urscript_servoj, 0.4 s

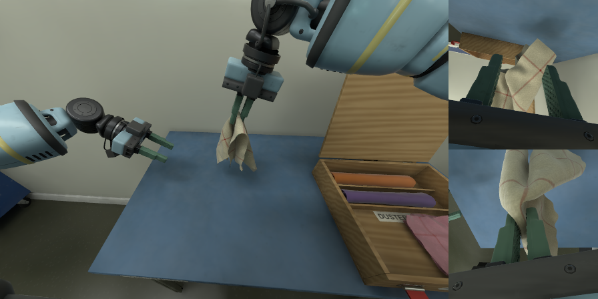R joints 141 14 -89 76 -64 87 64, 534 4 258, 0 26 -97, 0 -97 -26, 9. L joints 118 63 -92 97 143 -60 -71, 521 210 144, 1 -84 -54, 100 1 0, 46. Torso joints 381. Base. Head 5 42. Camera 207 7 450, 74 6 -67, 9 -100 0
servoj([2.4524, 0.2512, -1.5617, 1.3269, -1.1211, 1.5234, 1.1114]) # right
rq_move(234) # right
servoj([2.0604, 1.0909, -1.5974, 1.6895, 2.4877, -1.0448, -1.2477]) # left
rq_move(147) # left
set_torso([0.381])
set_base([0.000, 0.000, 0.0000])
set_head([0.0860, 0.7319])

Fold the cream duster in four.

servoj([2.4558, 0.2538, -1.5653, 1.3343, -1.1235, 1.5167, 1.1404]) # right
rq_move(243) # right
servoj([2.0565, 1.0883, -1.5942, 1.6848, 2.4984, -1.0475, -1.2484]) # left
set_base([0.000, 0.000, -0.0001])
set_head([0.0843, 0.7316])
